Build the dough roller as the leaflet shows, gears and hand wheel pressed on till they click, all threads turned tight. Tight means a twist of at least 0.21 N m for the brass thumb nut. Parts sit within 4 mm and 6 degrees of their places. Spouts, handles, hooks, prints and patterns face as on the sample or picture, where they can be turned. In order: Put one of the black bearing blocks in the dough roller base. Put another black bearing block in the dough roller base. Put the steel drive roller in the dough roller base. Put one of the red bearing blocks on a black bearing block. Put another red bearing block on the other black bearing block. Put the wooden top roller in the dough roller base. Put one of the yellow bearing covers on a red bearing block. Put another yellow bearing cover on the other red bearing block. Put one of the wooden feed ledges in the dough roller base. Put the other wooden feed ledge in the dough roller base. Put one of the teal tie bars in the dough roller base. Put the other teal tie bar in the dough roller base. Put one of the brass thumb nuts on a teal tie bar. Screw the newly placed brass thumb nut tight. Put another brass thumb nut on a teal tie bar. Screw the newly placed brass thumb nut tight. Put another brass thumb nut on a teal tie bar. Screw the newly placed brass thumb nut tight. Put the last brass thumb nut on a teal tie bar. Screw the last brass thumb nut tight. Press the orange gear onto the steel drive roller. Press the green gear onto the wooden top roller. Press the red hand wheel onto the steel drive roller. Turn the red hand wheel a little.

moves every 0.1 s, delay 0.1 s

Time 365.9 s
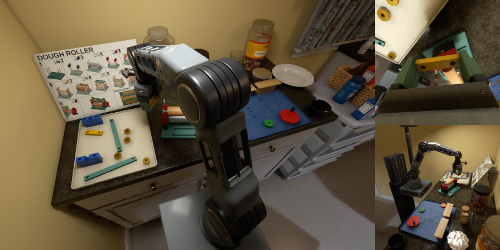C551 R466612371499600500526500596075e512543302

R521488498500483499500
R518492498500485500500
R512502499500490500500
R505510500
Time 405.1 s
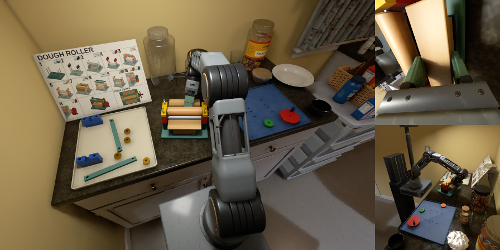C551 R500629384480583448501553585048e521561331

R501505499
R500505498502500500500
R500505499
R500505499501500500500
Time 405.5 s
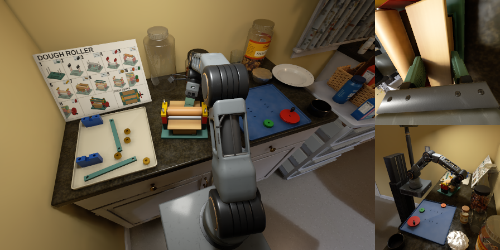C551 R500632383480584449501552586048e521560330

R500504499501500501500
R500502499
R500500500500500500500
R500504502500500500490
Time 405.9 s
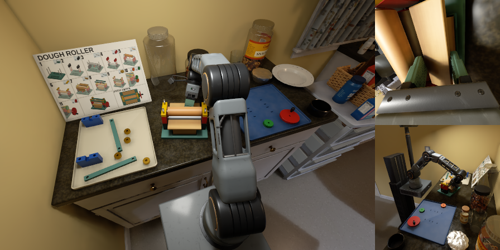C551 R500632383480584450500551586039e522560331

R500504501501500500490
R500504500501500500490
hold
hold
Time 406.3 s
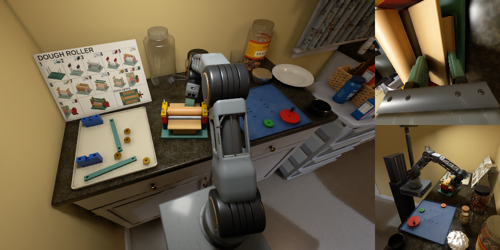C551 R500632383480584450501552586039e522560331

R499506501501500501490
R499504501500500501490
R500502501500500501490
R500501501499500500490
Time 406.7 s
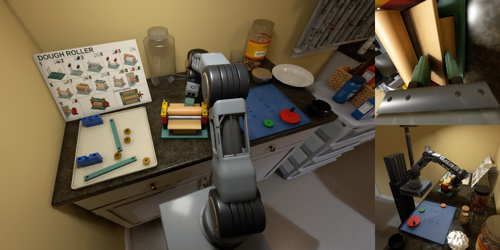C551 R500631384480584449501552585026e521561331

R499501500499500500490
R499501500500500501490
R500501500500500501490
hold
